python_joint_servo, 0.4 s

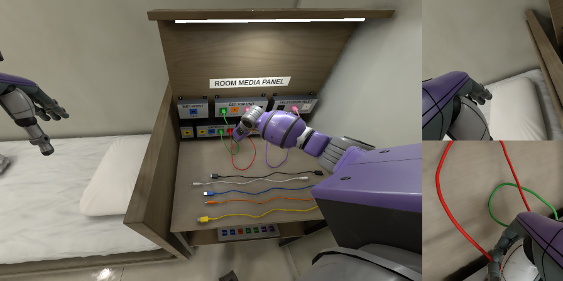R joints 51 54 -40 84 41 -62 -74, 535 -448 865, 40 -73 -56, 22 67 -71, 0, tips 19 38 105, 19 51 106, 6 43 69, -10 41 61. L joints 98 45 -50 122 63 -107 61, 466 153 1188, 0 0 -100, -100 0 0, 96, tips 15 12 123, 21 -106 124, 4 -106 125, -13 -107 122. Torso joints 484. Base. Head -27 46. Camera 128 -36 1377, 62 -31 -72, -45 -89 0
right.servo_j([0.887, 0.940, -0.705, 1.458, 0.707, -1.086, -1.292])
right.gripper.move(0.000)
right.move_thumb(0.019, 0.038, 0.105)
right.move_index(0.019, 0.051, 0.106)
right.move_middle(0.006, 0.043, 0.069)
right.move_ring(-0.010, 0.041, 0.061)
left.servo_j([1.707, 0.786, -0.869, 2.122, 1.098, -1.872, 1.057])
left.gripper.move(0.096)
left.move_thumb(0.015, 0.012, 0.123)
left.move_index(0.021, -0.106, 0.124)
left.move_middle(0.004, -0.106, 0.125)
left.move_ring(-0.013, -0.107, 0.122)
torso.move(0.484)
base.move(0.000, 0.000, 0.000)
head.move(-0.467, 0.799)

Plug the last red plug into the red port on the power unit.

right.servo_j([0.916, 0.915, -0.707, 1.401, 0.711, -1.073, -1.327])
right.move_thumb(0.020, 0.053, 0.097)
right.move_index(0.023, 0.037, 0.098)
right.move_middle(0.006, 0.044, 0.067)
right.move_ring(-0.010, 0.041, 0.060)
left.servo_j([1.706, 0.782, -0.874, 2.113, 1.093, -1.869, 1.053])
